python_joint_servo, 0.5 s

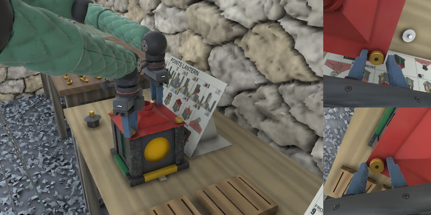R joints 61 79 -93 124 66 -68 -83, 523 -447 196, 0 0 -100, 73 68 0, 36. L joints 67 0 -92 79 -112 84 81, 694 -281 196, 0 0 -100, -1 100 0, 36. Torso joints 887. Camera 250 -1220 660, 40 81 -43, 89 -46 -4
right.servo_j([1.066, 1.374, -1.628, 2.156, 1.154, -1.178, -1.449])
right.gripper.move(0.036)
left.servo_j([1.174, 0.004, -1.603, 1.383, -1.963, 1.463, 1.412])
left.gripper.move(0.036)
torso.move(0.887)

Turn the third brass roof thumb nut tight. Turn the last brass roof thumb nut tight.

right.servo_j([1.110, 1.375, -1.677, 2.155, 1.157, -1.166, -2.480])
left.servo_j([1.086, 0.000, -1.489, 1.380, -2.066, 1.547, 2.398])
